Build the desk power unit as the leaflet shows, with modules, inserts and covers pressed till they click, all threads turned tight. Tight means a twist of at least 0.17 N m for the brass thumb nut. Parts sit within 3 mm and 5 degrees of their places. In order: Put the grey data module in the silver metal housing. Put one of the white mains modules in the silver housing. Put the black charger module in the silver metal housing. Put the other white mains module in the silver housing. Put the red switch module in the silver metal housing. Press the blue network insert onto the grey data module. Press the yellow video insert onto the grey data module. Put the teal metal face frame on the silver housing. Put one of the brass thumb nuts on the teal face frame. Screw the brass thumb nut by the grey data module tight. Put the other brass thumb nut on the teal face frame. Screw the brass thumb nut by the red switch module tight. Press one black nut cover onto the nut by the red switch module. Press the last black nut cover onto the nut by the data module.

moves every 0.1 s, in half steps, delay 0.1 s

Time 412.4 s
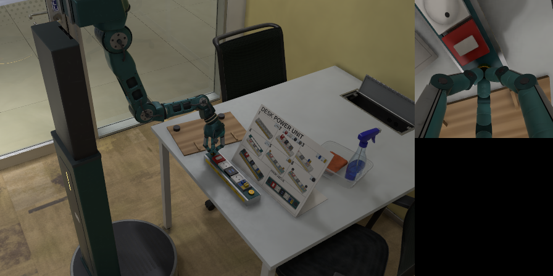C539 R513814625500600500407500538004t500490653i509505652m491505653e440744602

R501500498500406500500
R501506498501432498500
R502514501501468498500
R500516500500514500500
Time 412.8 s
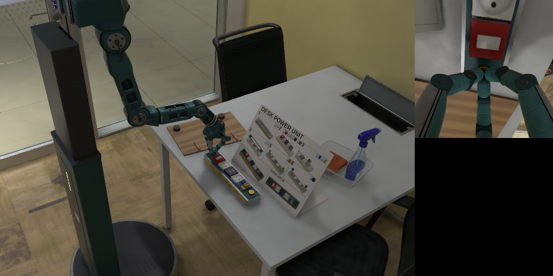C539 R513814625501600500402501482003t500491652i509505652m491505652e435746598

R496516499499556502500t500498500
R496516499499582502500
R498516499499598502500i500500501
R498514499499606502500t500498501
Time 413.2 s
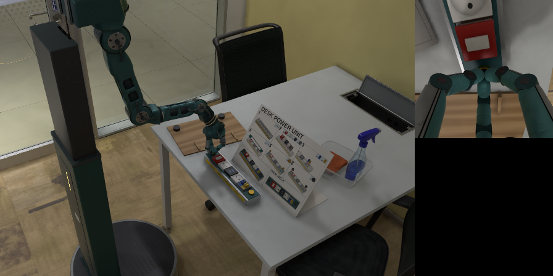C539 R513815625501600500403501522003t500491652i509505652m492505652e437745599

R498514499499612502500t500499500i499500500
R499514502497612501500t500503498i495497497m505497497
R499514502497612501500t500507496i490494494m510494494
R500514500497610501500t500510495i488493492m513493492
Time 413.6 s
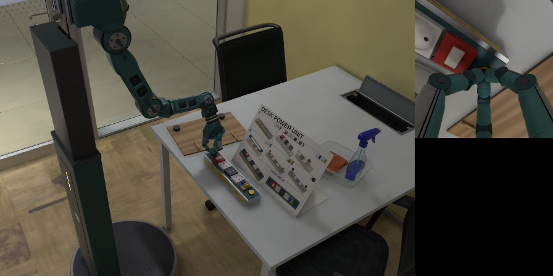C539 R513815625501600500447500585000t500491651i507504651m493504651e447742607

R498512499499612502500t500510495i487493492m513493492
R498512499499612502500
R497512501499610502500
R497512501499610502500
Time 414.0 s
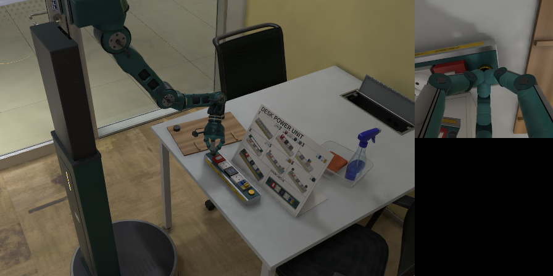C539 R513815625501600500524499597000t500492650i506504650m494503650e461734613

R497512501499612502500
R499512502499612502500
R499512502499610502500
R499512502499610502500
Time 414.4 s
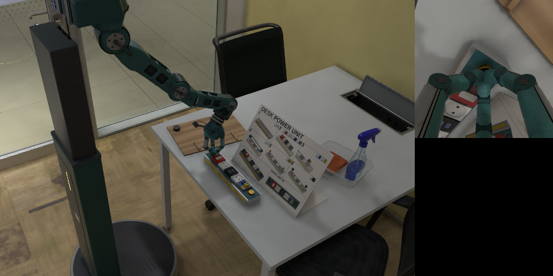C539 R513815625500600500586500550000t500493650i506504650m494503650e474725614

R499512502500610500500
R502512501500610500500
R502512501500610500500
R502512501500610500500
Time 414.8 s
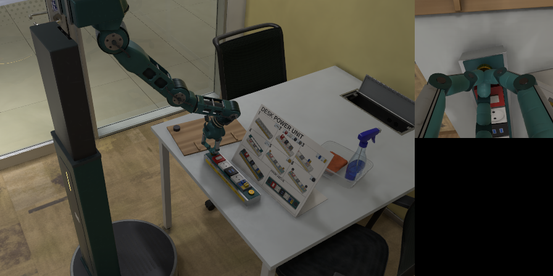C539 R513815625499600500597501474000t500493650i506503650m494503650e474727607

R502512501500612500500
R502512501500612500500
R503512499500610500500
R501512498500610500500
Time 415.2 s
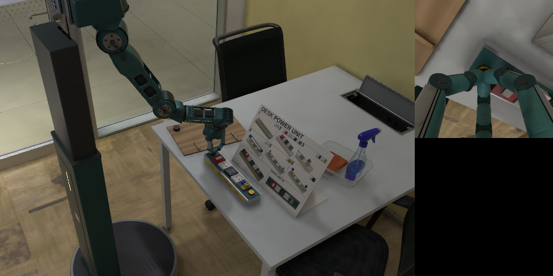C539 R513815625500600501548501412000t500493650i506504650m494503650e462736599

R499512497498610499500
R498512499498610499500t500506498i491495495m509495495
R498512499500610500500
R498512499500608500500t500507497i490494494m510494494
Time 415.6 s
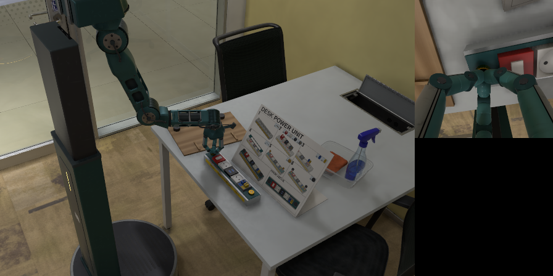C539 R513815625500600501472501404000t500493650i506504650m494503650e446743596

R498512499499602502500t500508496i489493493m511493493
R498512499499592502500t500509495i488493492m512493492
R498506499500566500500
R500498500498532499500
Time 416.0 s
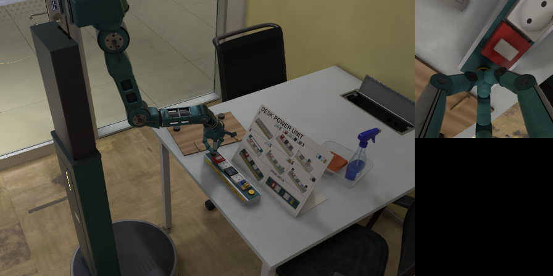C539 R513815625500600501417501444000t500493650i506504650m494503650e437745596

R500494500498488499500
R498494499497446501500
R499498497499418502500
R501500498500404500500
